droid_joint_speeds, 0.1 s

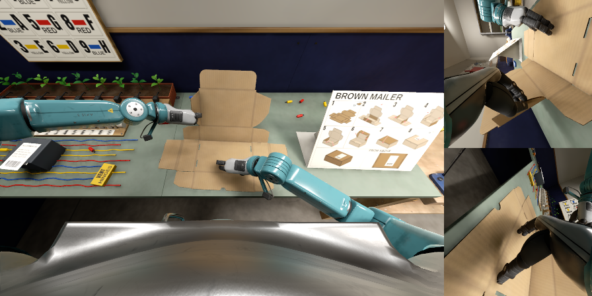R joints 16 32 -52 119 26 -55 -29, 353 -47 15, 43 -2 -90, 15 99 4, 96, tips 15 -12 123, 21 100 126, 4 106 125. L joints 84 49 -110 102 -52 5 71, 514 107 139, 72 -25 -65, 24 97 -10, 0, tips 16 -33 124, 22 -45 124, 4 -46 125. Torso joints 473. Base. Head 0 57. Camera 94 1 566, 54 0 -84, 0 -100 0

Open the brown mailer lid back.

[0.01, 0.00, 0.00, -0.01, 0.01, 0.00, 0.00, 0.11, 0.000, 0.000, 0.000, 0.000, 0.000, 0.000, 0.000, 0.000, 0.000, -0.76, -0.29, 1.09, -0.98, 0.91, 1.06, -1.14, 1.00, 0.000, 0.000, 0.000, 0.000, 0.000, 0.000, 0.000, 0.000, 0.000, 0.000, 0.000, 0.000, 0.00, 0.00, 0.00]
